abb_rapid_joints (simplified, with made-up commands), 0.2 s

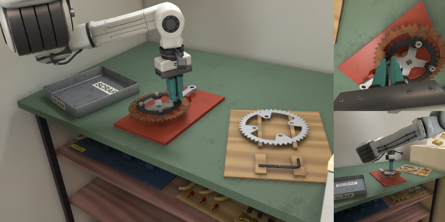R joints -76 66 89 110 -68 -99 -111, 711 123 77, 0 0 -100, -98 18 0, 11. Torso joints 523. Base. Camera 131 -680 575, 49 72 -48, 80 -60 -9
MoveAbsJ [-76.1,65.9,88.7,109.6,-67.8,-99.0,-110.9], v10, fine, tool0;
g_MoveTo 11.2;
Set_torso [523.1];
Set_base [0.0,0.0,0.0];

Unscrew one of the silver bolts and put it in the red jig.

MoveAbsJ [-76.0,67.0,89.2,109.6,-68.7,-98.2,-114.1], v30, fine, tool0;
g_MoveTo 0.3;
